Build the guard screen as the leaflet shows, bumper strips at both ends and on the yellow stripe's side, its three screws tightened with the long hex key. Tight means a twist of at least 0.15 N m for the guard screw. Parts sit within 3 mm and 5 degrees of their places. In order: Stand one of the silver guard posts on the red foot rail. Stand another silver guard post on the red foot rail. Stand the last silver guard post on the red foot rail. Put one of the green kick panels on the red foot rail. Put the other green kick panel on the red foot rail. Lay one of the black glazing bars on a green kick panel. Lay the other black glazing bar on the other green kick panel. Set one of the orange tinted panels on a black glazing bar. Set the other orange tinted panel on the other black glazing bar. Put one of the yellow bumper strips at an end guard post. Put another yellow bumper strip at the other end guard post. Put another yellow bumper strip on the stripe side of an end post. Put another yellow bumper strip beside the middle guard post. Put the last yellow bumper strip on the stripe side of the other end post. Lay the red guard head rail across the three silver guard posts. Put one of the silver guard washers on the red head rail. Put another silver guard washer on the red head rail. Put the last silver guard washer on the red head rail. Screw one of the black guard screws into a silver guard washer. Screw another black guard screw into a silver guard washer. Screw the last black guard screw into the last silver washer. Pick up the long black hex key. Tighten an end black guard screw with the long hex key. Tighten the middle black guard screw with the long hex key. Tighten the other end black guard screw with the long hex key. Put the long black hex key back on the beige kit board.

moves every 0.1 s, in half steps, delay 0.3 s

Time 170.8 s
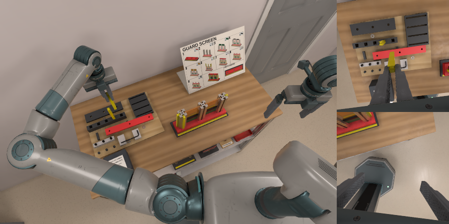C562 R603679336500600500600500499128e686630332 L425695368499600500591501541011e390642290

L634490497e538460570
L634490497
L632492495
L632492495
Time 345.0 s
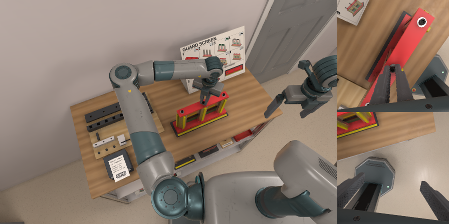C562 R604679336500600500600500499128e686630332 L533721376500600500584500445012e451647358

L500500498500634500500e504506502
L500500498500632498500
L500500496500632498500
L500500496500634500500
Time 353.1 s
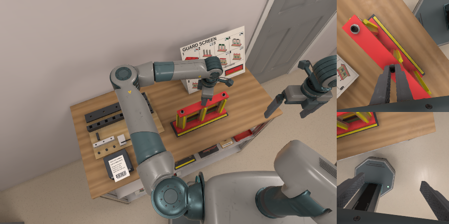C562 R604679336500600500600500499128e686630332 L533721377500600499474499403011e451650358

L500500498500634500500e498502500
L500500498500634500500
L500500498500634500500
L500500498500632500500
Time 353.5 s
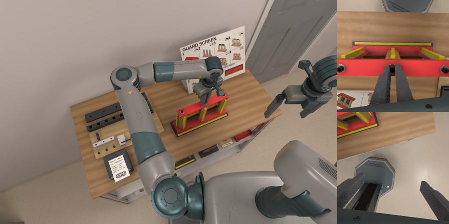C562 R604679336500600500600500499128e686630332 L533721376500600499411499455011e451651358

L498500498500634498500
L498500498500634498500
L498500498500634500500e498504500
L500500496500626500500
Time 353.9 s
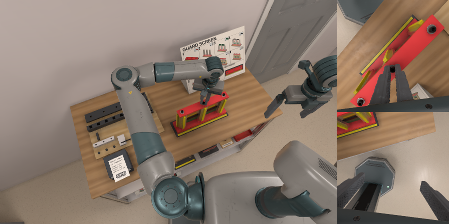C562 R604679336500600500600500499128e686631332 L533721377499600500407499536011e451651359

L500500496500586500500
L500500496500542500500
hold
hold
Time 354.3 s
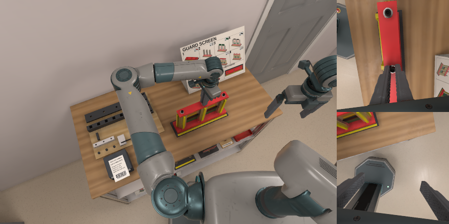C562 R604679336500600500600500499128e686630332 L533721377499600500461500592011e451652358

hold
L498500498500500500511
hold
L498498498500492500500
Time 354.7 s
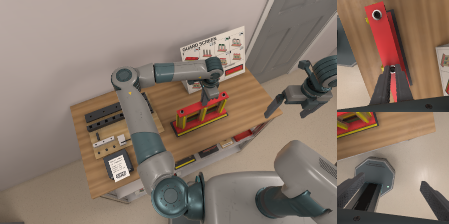C562 R604679336500600500600500499128e686630332 L534721376499600500471500596011e451652358

L498498498500452500500
L500498498500408500500
L500498498500378500500e500492500
L500498496500370500500
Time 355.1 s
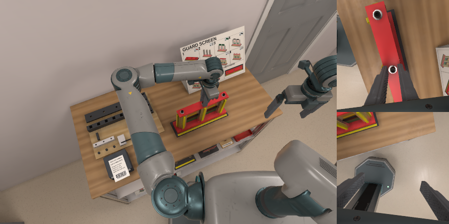C562 R604679336500600500600500499128e686630332 L533722376499600500468500595022e451653358

L498498496500368500500
L498498498500366500500
L498498498502366500500
L500498498502366500500
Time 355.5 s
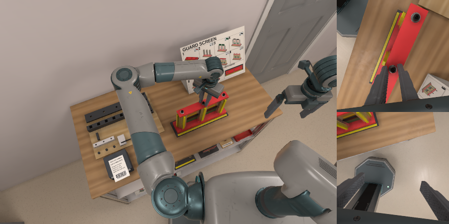C562 R604679336500600500600500499128e686631332 L534722376499600500413500549022e451651358

L500498498500368500500e500496500
L500498498500368498500
L498498498500366498500
L498498496500366500500
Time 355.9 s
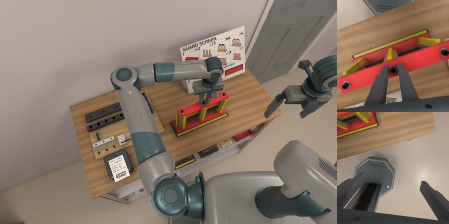C562 R604679336500600500600500499128e686630332 L534722376499600500405499468022e451651358

L498498498500366500500e500496500
L500498498500368500500
L500498498500368500500
L498500498500366500500e502494500
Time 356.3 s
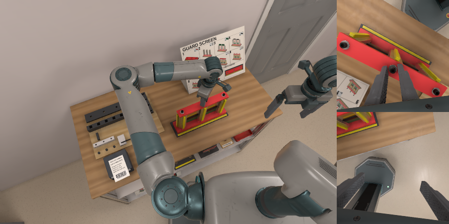C562 R604679336500600500600500499128e686630332 L533722376500600499460499408022e450651358

L498498498500366500500
L498498498502366500500
L498498498502368500500
L498498498500368500500e502492500
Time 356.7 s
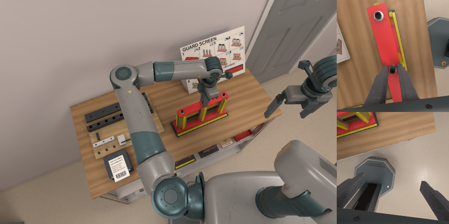C562 R604679336500600500600500499128e686630332 L534722377500600499542499409022e451649358

L500498498500366500500
L500498498500366500500
L500500496500366500500
L498498496500368500500
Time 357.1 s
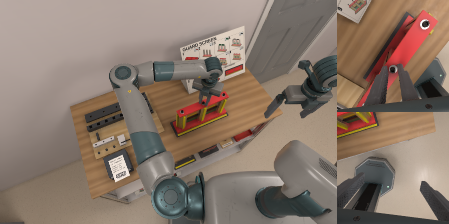C562 R604679336500600500600500499128e686630332 L533722377500600500595500470022e450648358

L498498498500366500500e502490500
L498498498500366500500
L498498498500366500500
L500498498500376500500
